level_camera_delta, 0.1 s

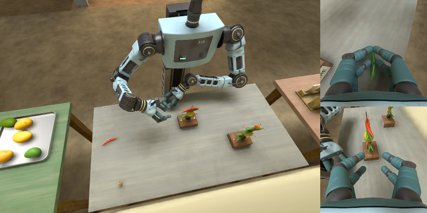R 33 697 380, 82 58 4, 5 0 -100, 37, tips 19 -27 131, 19 27 131, -19 26 131, -19 -26 131. L 43 832 519, -66 62 -43, -55 0 84, 0, tips 18 5 131, 19 -8 132, -19 -13 132, -19 12 131. Base. Camera 1719, 0 86 52, 100 0 0

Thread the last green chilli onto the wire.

R439522485500508499499t500500501i500500500m500500500r500500500 L501467497500504500500t500497498i500505498m500507498r500493498 B500500500
